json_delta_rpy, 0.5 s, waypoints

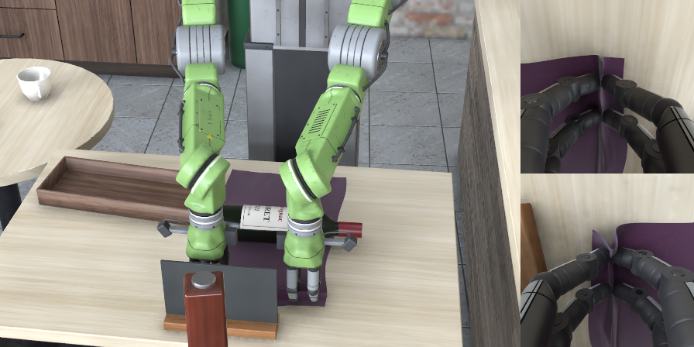R 586 -87 16, 0 0 -100, -100 -1 0, 0, tips 18 -4 147, 18 12 147, -18 12 147, -18 -4 147. L 583 87 15, 1 0 -100, 100 2 1, 0, tips 18 2 147, 18 -14 147, -18 -12 147, -18 2 147. Base. Camera 1777 228 1069, -82 -15 -55, -16 99 -2

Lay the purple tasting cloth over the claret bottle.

{"right": {"position": {"x": -110.5, "y": -4.4, "z": 101.7}, "rotation": {"roll": 0.0, "pitch": 0.1, "yaw": 0.5}, "thumb": {"thumb_x": 0.0, "thumb_y": 13.6, "thumb_z": -7.0}, "index": {"index_x": 0.0, "index_y": -19.9, "index_z": -9.0}, "middle": {"middle_x": 0.0, "middle_y": -19.0, "middle_z": -8.9}, "ring": {"ring_x": 0.0, "ring_y": 17.7, "ring_z": -8.9}}, "left": {"position": {"x": -113.6, "y": -1.2, "z": 100.5}, "rotation": {"roll": 0.2, "pitch": 0.7, "yaw": 0.0}, "thumb": {"thumb_x": 0.0, "thumb_y": -11.2, "thumb_z": -5.8}, "index": {"index_x": 0.0, "index_y": 17.3, "index_z": -7.7}, "middle": {"middle_x": 0.0, "middle_y": 16.6, "middle_z": -7.5}, "ring": {"ring_x": 0.0, "ring_y": -15.4, "ring_z": -8.4}}, "base": {"forward": 0.1, "left": 0.0, "turn_left": 0.0}}
